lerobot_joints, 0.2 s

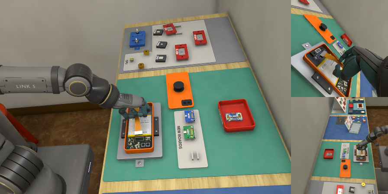R joints 20 -31 39 131 14 35 8, 379 145 52, 5 0 -100, 99 9 5, 2, tips 15 28 89, 15 49 91, 5 36 59. Torso joints 376. Camera 493 -332 611, -12 70 -70, 99 3 -14
{"j1.pos": 20.2, "j2.pos": -30.6, "j3.pos": 39.3, "j4.pos": 130.5, "j5.pos": 14.5, "j6.pos": 35.2, "j7.pos": 7.6, "grip.pos": 3, "thumb_x.pos": 14.6, "thumb_y.pos": 27.8, "thumb_z.pos": 89.4, "index_x.pos": 15.3, "index_y.pos": 49.5, "index_z.pos": 90.7, "middle_x.pos": 5.5, "middle_y.pos": 36.2, "middle_z.pos": 58.8, "t1.pos": 376.2}

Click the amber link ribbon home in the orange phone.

{"j1.pos": 25.2, "j2.pos": -32.2, "j3.pos": 45.6, "j4.pos": 130.9, "j5.pos": 12.3, "j6.pos": 35.1, "j7.pos": 16.6, "grip.pos": 2, "thumb_x.pos": 14.6, "thumb_y.pos": 28.3, "thumb_z.pos": 89.1, "index_x.pos": 15.2, "index_y.pos": 48.8, "index_z.pos": 90.3, "middle_x.pos": 5.5, "middle_y.pos": 36.2, "middle_z.pos": 59.3, "t1.pos": 376.3}
